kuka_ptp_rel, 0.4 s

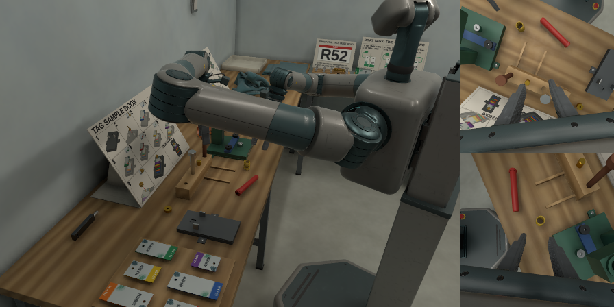R joints 69 29 -69 127 -104 89 13, 477 -13 91, 7 34 -94, 98 -20 0, 48. L joints 110 42 -105 107 -72 82 -66, 570 204 181, -4 -7 -100, -79 61 -1, 50. Torso joints 599. Base. Camera -134 1020 751, 51 -70 -51, -80 -60 3

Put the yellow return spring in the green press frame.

R: PTP_REL {A1 -1.49, A2 -2.99, A3 -2.19, A4 -4.34, A5 -3.16, A6 -1.46, A7 -2.33}
L: PTP_REL {A1 -1.06, A2 1.22, A3 -1.29, A4 -0.03, A5 -3.36, A6 -0.51, A7 -2.10}
SET_base({forward -0.1, left -0.1, turn_left -0.04})
